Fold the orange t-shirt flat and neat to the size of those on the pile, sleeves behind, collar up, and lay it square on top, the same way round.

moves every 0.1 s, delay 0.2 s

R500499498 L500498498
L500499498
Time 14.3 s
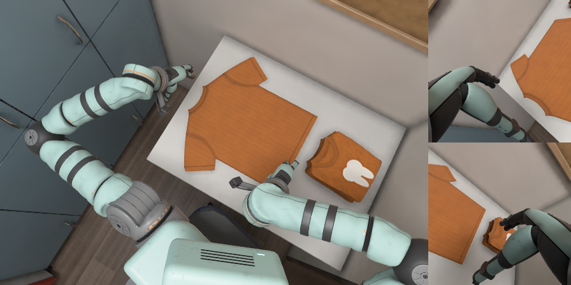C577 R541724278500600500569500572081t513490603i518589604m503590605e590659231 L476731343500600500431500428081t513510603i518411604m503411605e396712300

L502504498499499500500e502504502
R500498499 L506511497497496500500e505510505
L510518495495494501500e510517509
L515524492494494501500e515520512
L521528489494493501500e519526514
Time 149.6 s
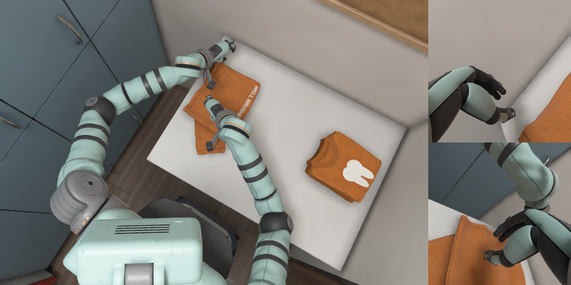C577 R499764336495598519454481587027t513520604i517559605m503559605e544752247 L513769388531591529437542434027t513480605i518442605m503441605e417741328

R485499496500496500500 L478498498500496500500e483499497 B505504480
R487498496500496501500 L481499498500497500500 B504504482
R487498497500497501500 L481498498501497500500 B504503484
R488498497500497500500 L483498498501497500500 B504503485
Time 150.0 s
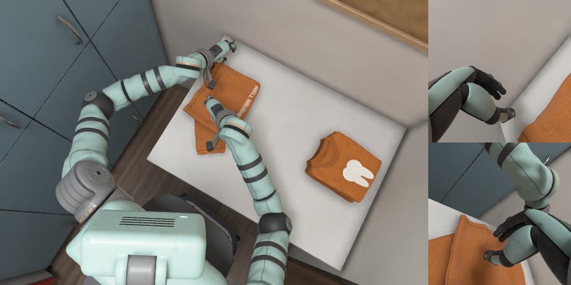C577 R499764336495598519454481587027t513520604i517559605m503559605e543751246 L513769388531591529437542435027t513480605i518442605m503441605e416741333

R490498497500497500500 L486498498500497500500 B504503487
R491499498500498500500 L488499498 B503502489
R493499498500498500500 L489499499500498500500 B503502491
R495498497 L492497498 B502502493
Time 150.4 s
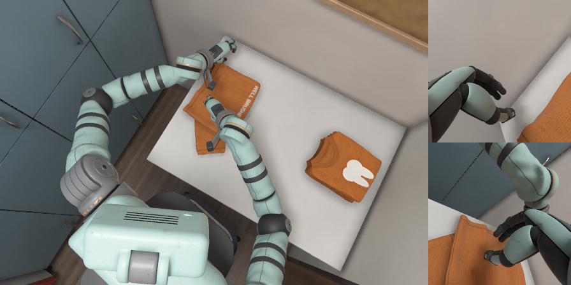C577 R499764336495598518454481587027t513520604i517559605m503559605e542751246 L513769388532590529438543435027t513480605i518442605m503441605e415742335

R496498498501499500500 L495497498 B501501495
L497498499 B500500497
L499498498
L500498498
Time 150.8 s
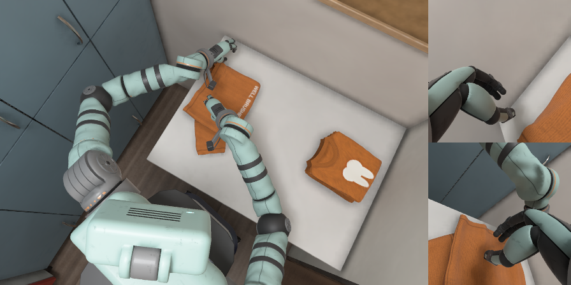C577 R499764336495598519454481587027t513520604i517559605m503559605e542751246 L513769388532590529437543435027t513480605i518442605m503441605e414742336

R500498498
hold
hold
R497498500 L499497499500502501500
R494498502e502494505 L497496499501505503500
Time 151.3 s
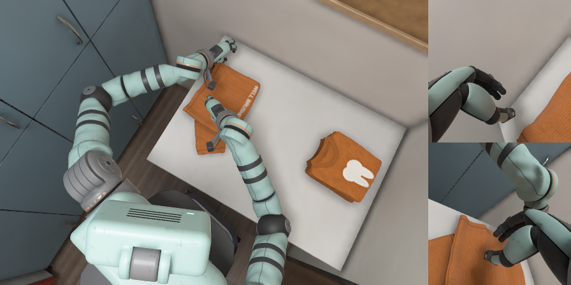C577 R500764336495598519454481587027t513520604i517559605m503559605e542751246 L513769388532590529437543435027t513480605i518442605m503441605e414742336

R491498503501499500500e504491507 L495496499501507504500
R491499503e502491507 L495497499501508505500
R490499504500499500500e500491508 L495496499501509506500
R488498504500498500500e499490509 L494496499501510506500
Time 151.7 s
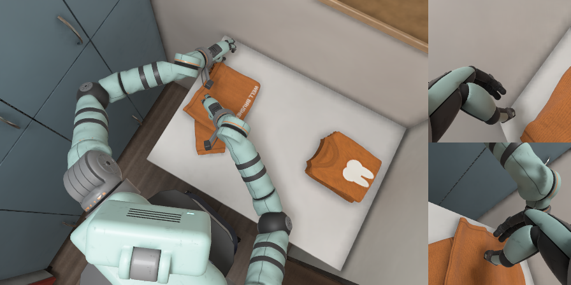C577 R497764337495598520454480586027t513520604i517559605m503559605e543748248 L512768388530591527430541441027t513480605i518442605m503441605e412736339

R488499505501498500500e501489510 L494497499501512506500
R488499505e502486510 L494496499501512507500
R488500505501499500500e502485511 L493496499501513508500
R488500505501498500500e501485511 L493496498501514508500
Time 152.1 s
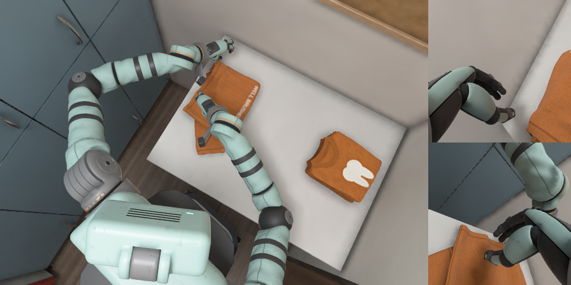C577 R491764340495598520452480585027t513520604i517559605m503559605e543743252 L509768388526593525418535454027t513480605i518442605m503441605e410726343

R489500504501498500500e498488510 L493497498501513508500
R489500504501498500500e496490508 L494497498501514509500
R490501503e495491507 L495497498501514509500
R491501503500498500500e495491507 L495498498501514508500
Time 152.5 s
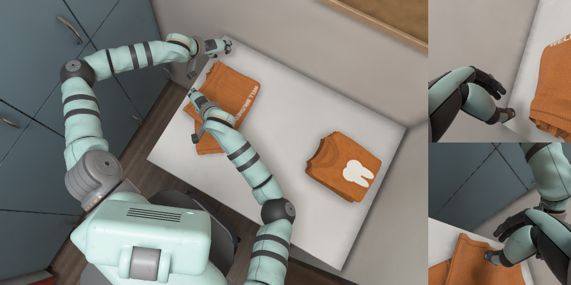C577 R486765343495598521449480584027t513520604i517559605m503559605e543738256 L506767388519596522407524473027t513480605i518442605m503441605e410715346

R492501503501498500500e496492507 L495499497501515507500
R493502502e497493506 L496499497500516507500
R495504502500499500500e497494505 L497499497499516506500
R496506501500499500500e496495504 L497500497498515505500
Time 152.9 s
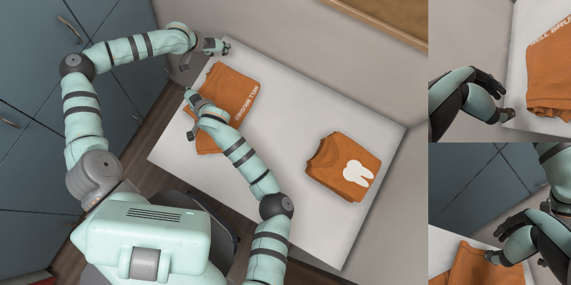C577 R482767345495598521447479582027t513520604i517559605m503559605e542735259 L503767388512597520401513495027t513480605i518442605m503441605e412713347

R496508500e496496503 L497502497498514504500
R496509500e496496503 L498502497498513503500
R497509500500499500500e497497503 L498503497499512503500
R498508500e497497503 L498502497499510503500
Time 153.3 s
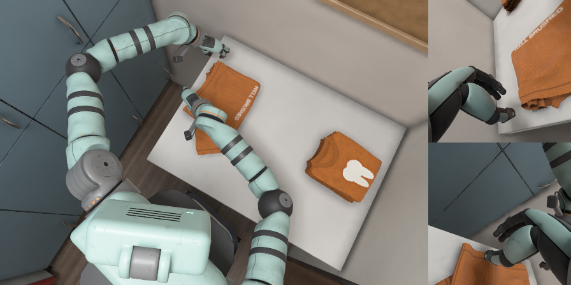C577 R480770346494598521447479582027t513520604i517559605m503559605e540733260 L502769387510598515402507518027t513480605i518442605m503441605e416715347

R498507499e498497502 L499501498499508503500
R499505499e498496502 L499500498500507502500
R500502498 L499500498500504502500
hold
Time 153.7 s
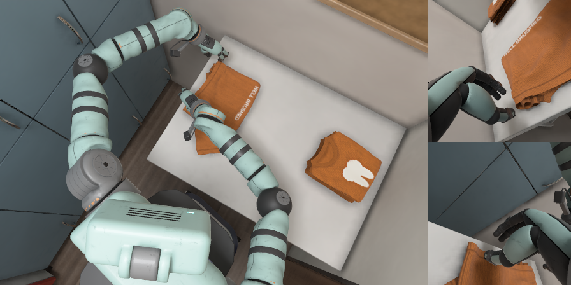C577 R479775347494598521446479582027t513520604i517559605m503559605e540732261 L501770387508599512405503532027t513480605i518442605m503441605e419717348

R500499498 L500498498500500500500
hold
Rt500502500i500498500m500497500 Lt500502500i500498500m500498500
R500499498499499499500t500506499i500497500m500498500 L500500498499500499500
R500501498497498498500t500502500i500498500e498490506 L500502497497501498500
